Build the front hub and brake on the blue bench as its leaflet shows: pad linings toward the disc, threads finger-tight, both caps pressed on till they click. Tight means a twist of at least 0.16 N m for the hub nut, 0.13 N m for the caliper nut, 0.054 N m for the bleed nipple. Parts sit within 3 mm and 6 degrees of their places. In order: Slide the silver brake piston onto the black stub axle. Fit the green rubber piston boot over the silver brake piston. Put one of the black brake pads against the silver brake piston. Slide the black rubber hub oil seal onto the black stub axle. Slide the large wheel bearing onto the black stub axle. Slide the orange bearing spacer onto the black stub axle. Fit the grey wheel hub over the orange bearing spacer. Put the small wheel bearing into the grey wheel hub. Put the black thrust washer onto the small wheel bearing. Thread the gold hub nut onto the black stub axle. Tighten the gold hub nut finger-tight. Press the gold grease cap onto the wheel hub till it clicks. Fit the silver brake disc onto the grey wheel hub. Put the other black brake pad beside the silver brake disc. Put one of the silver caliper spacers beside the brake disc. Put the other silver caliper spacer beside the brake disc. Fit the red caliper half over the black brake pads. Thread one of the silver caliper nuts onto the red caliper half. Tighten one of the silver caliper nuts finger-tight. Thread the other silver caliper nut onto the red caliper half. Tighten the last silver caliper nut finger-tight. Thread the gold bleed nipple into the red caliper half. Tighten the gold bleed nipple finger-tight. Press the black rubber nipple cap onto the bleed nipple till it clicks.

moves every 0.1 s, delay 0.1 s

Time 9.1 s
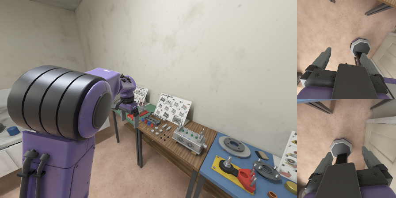C522 R607620275500600500578500438094e576518213 L479586367500600500578500438094e478516284 E539522

R501500498 L503500500 B504500502
B512500499
B522500499
L502501503 B532500499
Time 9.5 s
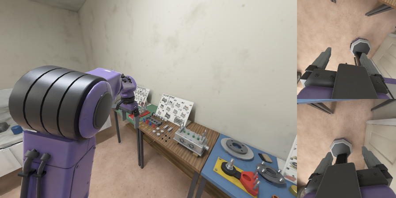C522 R607620275500600501578500438094e577518214 L480585367500600501578500438094e479516286 E539522

B541500500
B550500500
B557500500
B563500500
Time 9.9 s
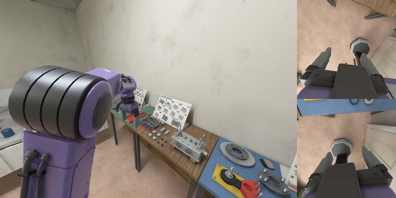C522 R607620275500600500578500438094e576517213 L479585367500600500578500438094e478516285 E539522

B568500500
B571500500
B573500501
B574500501
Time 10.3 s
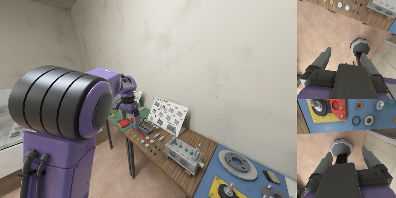C522 R607620275500600500578500438094e576517213 L479586367500600500578500438094e478516284 E539522

B574500500
B572500500
B568500500
B563500500
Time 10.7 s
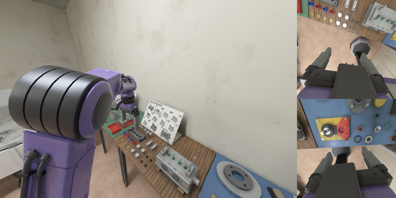C523 R607620274500600500578500438094e575517212 L479586367500600500578500438094e478516284 E539522

B557500500
B550500500
B542500500
B533500500
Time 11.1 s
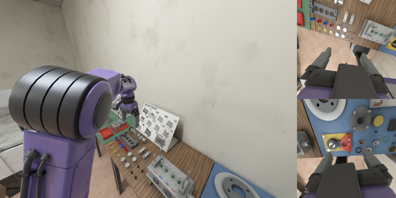C523 R607620274499600500578500438094e575517212 L479586367500600500578500438094e477516284 E539522

B523500500
B513500500
B505500503
B500500512
